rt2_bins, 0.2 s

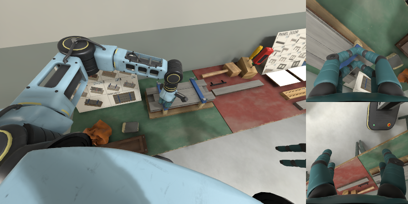R 245 -403 291, 0 0 -100, 0 100 0, 112, tips 19 -66 131, 19 66 131, -19 66 131, -19 -66 131. L 418 26 139, 0 0 -100, -92 39 0, 0, tips 19 5 128, 19 -5 129, -19 -5 129, -19 5 129. Base. Head 16 58. Camera 119 17 619, 51 15 -85, 27 -96 0

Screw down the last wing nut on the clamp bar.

0 128 128 128 128 128 128 0 128 128 128 128 128 128 128 128 128 128 128 128 128 128 118 128 128 128 255 128 139 133 128 114 137 128 113 137 128 143 137 128 128 128 128 128
